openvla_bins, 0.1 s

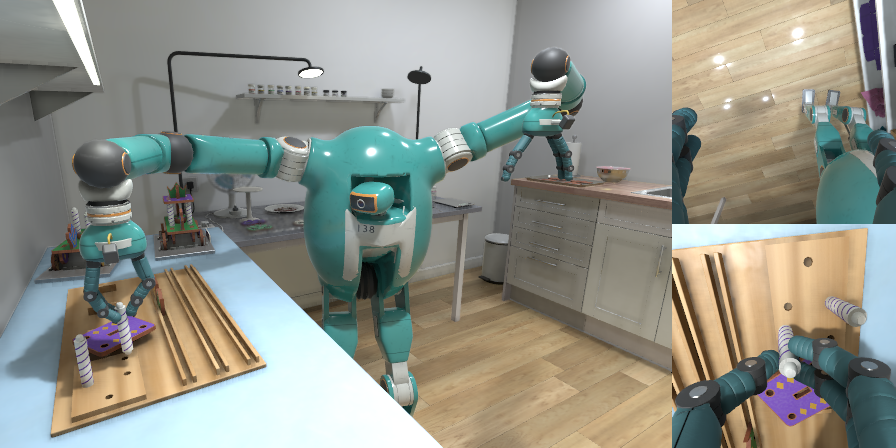R -347 138 644, 0 97 25, -88 12 -47, 6, tips 0 -11 146, 12 11 147, -12 13 147. L 460 -114 906, 0 97 25, -99 4 -15, 126, tips 0 75 145, 12 -74 147, -12 -74 147. Base. Camera 414, 0 -97 -25

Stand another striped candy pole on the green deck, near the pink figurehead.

123 121 142 128 128 128 0 128 128 128 128 127 128 128 127 127 128 128 128 128 128 128 255 128 128 128 128 128 128 128 128 128 128 128 128
